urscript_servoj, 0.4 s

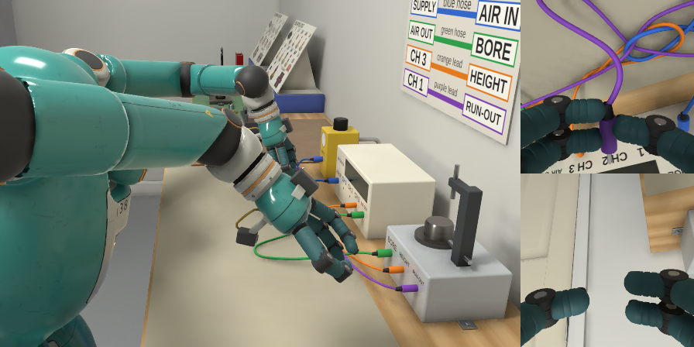R joints 102 104 -91 140 48 -67 -2, 469 -372 175, 71 -22 -67, 27 96 -3, 23, tips 0 -21 130, 12 19 130, -12 20 131. L joints 72 64 -50 118 64 -86 -47, 507 192 90, 41 -5 -91, 37 92 12, 4, tips 0 12 128, 12 -9 130, -12 -10 130. Torso joints 463. Base. Camera 272 -952 512, 13 93 -34, 99 -13 2
servoj([1.7734, 1.8229, -1.5907, 2.4368, 0.8298, -1.1645, -0.0405]) # right
rq_move(208) # right
set_thumb([0.000, -0.021, 0.130]) # right
set_index([0.012, 0.019, 0.130]) # right
set_middle([-0.012, 0.020, 0.131]) # right
servoj([1.2525, 1.1128, -0.8737, 2.0625, 1.1190, -1.5061, -0.8125]) # left
rq_move(246) # left
set_thumb([0.000, 0.012, 0.128]) # left
set_index([0.012, -0.009, 0.130]) # left
set_middle([-0.012, -0.010, 0.130]) # left
set_torso([0.463])
set_base([0.000, 0.000, 0.0000])

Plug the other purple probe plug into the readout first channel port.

servoj([1.7729, 1.8233, -1.5910, 2.4365, 0.8292, -1.1631, -0.0406]) # right
set_thumb([0.000, -0.022, 0.129]) # right
set_middle([-0.012, 0.021, 0.131]) # right
servoj([1.3792, 0.9100, -0.9125, 1.4886, 1.3705, -1.6844, -0.8827]) # left
rq_move(255) # left
set_thumb([0.000, 0.001, 0.122]) # left
set_index([0.012, -0.001, 0.125]) # left
set_middle([-0.012, 0.000, 0.125]) # left
set_base([0.000, 0.000, 0.0001])
